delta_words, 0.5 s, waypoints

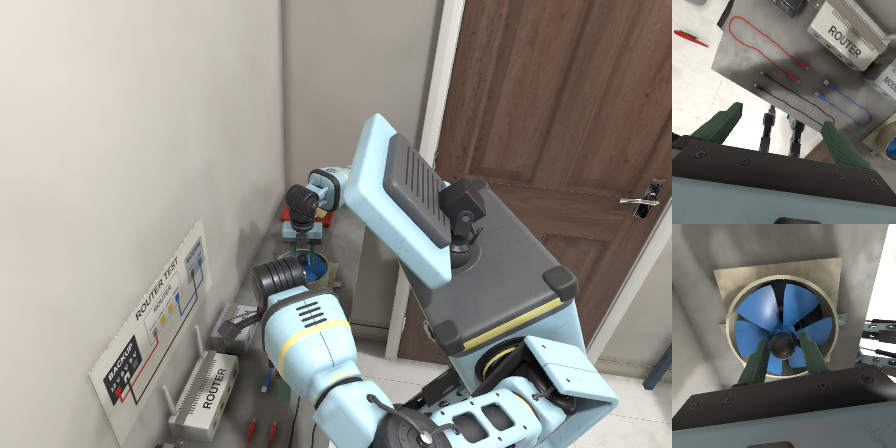R -60 857 1034, 1 100 -1, 100 -1 -1, 42. L -69 683 515, 0 100 0, -20 0 98, 110. Base. Camera 946, 3 57 82, 100 -5 0

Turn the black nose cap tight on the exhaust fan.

R right 0 ccw 66 L right 0 B500500500
